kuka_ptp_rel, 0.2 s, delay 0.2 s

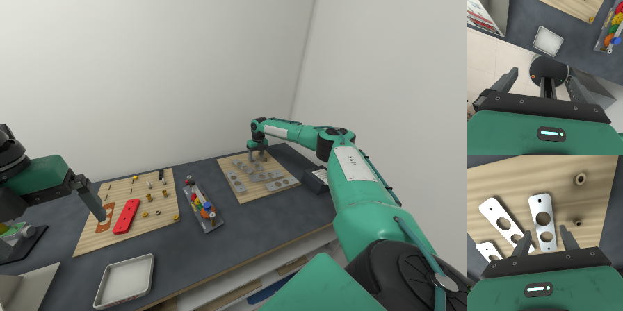R joints 92 53 -103 57 98 -81 13, 698 -558 49, 1 1 -100, -18 -98 -1, 60. L joints 117 39 -83 120 -60 99 -95, 411 122 317, 0 0 -100, 0 -100 0, 110. Torso joints 551. Base. Head -32 33. Camera 131 -48 562, 71 -44 -55, -53 -85 0

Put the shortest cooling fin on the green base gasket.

R: PTP_REL {A1 -0.92, A2 -0.11, A3 0.17, A4 -0.24, A5 -0.10, A6 0.76, A7 -0.10}
